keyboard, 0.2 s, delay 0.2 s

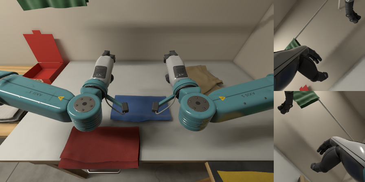R 118 240 363, 4 58 82, -7 -81 58, 44, tips 15 18 124, 21 76 125, 4 77 125. L -99 240 362, -4 57 82, -8 82 -57, 45, tips 15 -17 124, 21 -77 126, 5 -77 125. Base. Head 0 45. Camera 1299, 0 71 71, 100 0 0

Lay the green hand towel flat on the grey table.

R> a2 r14 w13 i7 q1 l1 L> a1 r14 w13 i7 e1 j1
